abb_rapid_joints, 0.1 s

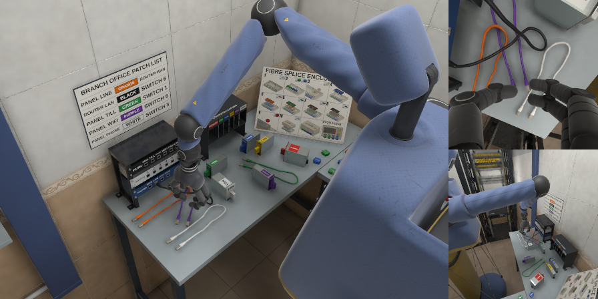R joints 103 7 -126 109 -53 -1 -14, 645 81 91, 5 3 -100, -93 -37 -6, 18, tips 0 -22 159, 15 20 160, -15 19 160. Torso joints 889. Base. Camera -125 637 1205, 54 -51 -67, -69 -73 1
MoveAbsJ [103.2,7.1,-125.9,108.6,-52.7,-1.3,-14.0], vmax, fine, tool0;
g_MoveTo 18.5;
Set_thumb [0.0,-21.6,158.8];
Set_index [15.2,19.6,160.1];
Set_middle [-15.2,19.2,160.1];
Set_torso [889.4];
Set_base [0.0,0.0,0.0];

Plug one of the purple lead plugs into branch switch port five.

MoveAbsJ [100.7,6.8,-126.4,107.3,-51.9,-2.8,-25.3], vmax, fine, tool0;
g_MoveTo 18.2;
Set_thumb [0.0,-21.5,158.8];
Set_index [15.2,19.3,160.0];
Set_middle [-15.2,19.1,160.1];
Set_base [0.2,0.0,0.0];
